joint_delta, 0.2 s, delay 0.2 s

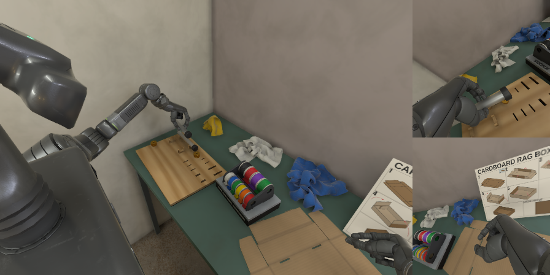R joints 31 44 -16 95 74 -68 48, 521 -235 209, -5 78 -62, 95 -14 -26, 3, tips 15 33 124, 16 60 125, 6 44 74, -10 40 66, -21 39 60. L joints 22 56 4 81 68 -76 -10, 481 507 181, -1 -17 -99, -100 7 0, 16, tips 15 -32 124, 24 -62 125, 6 -63 125, -10 -41 57, -22 -41 52. Torso joints 379. Base. Camera 71 -235 741, 48 64 -60, 79 -61 -3

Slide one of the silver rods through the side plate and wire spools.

Rt500499500i500500500m500500500r500500500l500500499 L546446414679410455704485t503472489i498514495m499513495r500499499l500500500 B500500500
